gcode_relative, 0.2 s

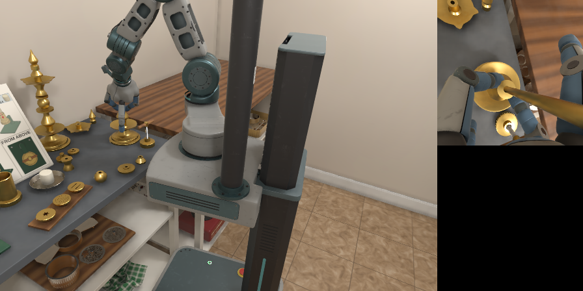R 480 -231 97, 31 -42 -85, -89 -44 -11, 13, tips 0 -26 157, 98 0 156, 0 6 156, -98 0 156. Base. Camera -184 729 579, 24 -84 -49, -95 -30 6

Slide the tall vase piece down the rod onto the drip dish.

G91 G1 X0.1 Y0.0 Z-4.7 A0.0 B0.0 C0.0 S0.6
